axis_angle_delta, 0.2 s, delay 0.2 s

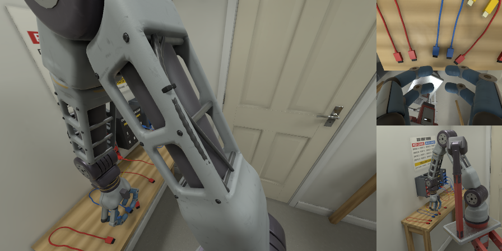R 624 138 893, -7 -5 -100, 53 -85 0, 21, tips 18 -18 131, 18 18 130, -18 18 130, -18 -18 130. Base. Camera 277 132 1414, 65 -56 -51, -65 -76 0

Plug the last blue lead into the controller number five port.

position: -0.5 1.4 -3.5; rotation: 0.01 -0.01 -1.00 10.4; gripper: 2.1; thumb: 0.0 -0.1 -0.1; index: 0.0 0.0 0.0; middle: 0.0 0.0 0.0; ring: 0.0 0.0 0.0
base: 0.0 0.0 0.0
